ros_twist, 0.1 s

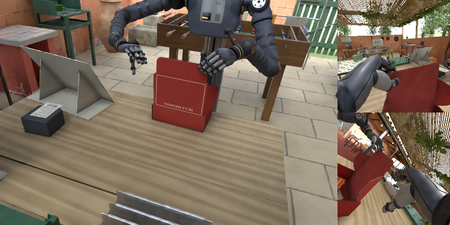R 595 -196 1022, 44 54 -71, 31 65 69, 93, tips 15 -7 124, 21 100 125, 4 101 126, -13 101 122, -27 98 106. L 614 94 1078, 37 -67 -64, -87 0 -50, 12, tips 15 -35 123, 21 -61 125, 4 -63 125, -12 -60 122, -27 -63 109. Base. Camera 1514 290 1422, -80 -29 -52, -37 93 5

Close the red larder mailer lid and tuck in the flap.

right_twist: {linear: {x: 0.000, y: 0.000, z: 0.000}, angular: {x: 0.00, y: 0.00, z: 0.00}}
right_gripper: {position: 0.092}
right_thumb: {thumb_x: 0.000, thumb_y: 0.000, thumb_z: 0.000}
right_index: {index_x: 0.000, index_y: 0.000, index_z: 0.000}
right_middle: {middle_x: 0.000, middle_y: 0.000, middle_z: 0.000}
right_ring: {ring_x: 0.000, ring_y: 0.000, ring_z: 0.000}
right_little: {little_x: 0.000, little_y: 0.000, little_z: 0.000}
left_twist: {linear: {x: 0.000, y: 0.000, z: 0.000}, angular: {x: 0.00, y: 0.00, z: 0.00}}
left_gripper: {position: 0.009}
left_thumb: {thumb_x: 0.000, thumb_y: 0.000, thumb_z: 0.000}
left_index: {index_x: 0.000, index_y: 0.012, index_z: 0.000}
left_middle: {middle_x: 0.000, middle_y: 0.013, middle_z: 0.000}
left_ring: {ring_x: 0.000, ring_y: 0.015, ring_z: 0.000}
left_little: {little_x: 0.000, little_y: 0.012, little_z: 0.000}
cmd_vel: {linear: {x: 0.000, y: 0.000}, angular: {z: 0.00}}
